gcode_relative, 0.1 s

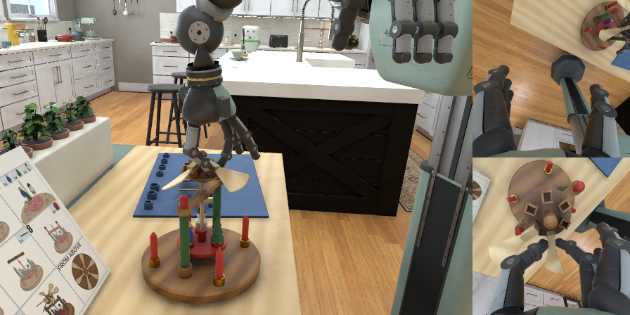R 539 43 247, -12 -4 -99, -91 -39 13, 9, tips 0 -13 144, 23 78 145, 0 14 147, -23 81 144. L 417 301 478, 0 0 -100, 0 -100 0, 126, tips 0 76 145, 23 -74 147, 0 -74 147, -23 -74 147. Base. Camera 683 680 493, -26 -90 -34, -96 27 3

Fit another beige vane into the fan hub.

T1 G91 G1 X0.0 Y0.0 Z0.0 A0.0 B0.0 C0.0 S11.9
T1 M100 (thumb) 0.0 -2.7 0.0
T1 M100 (middle) 0.0 1.5 -0.3
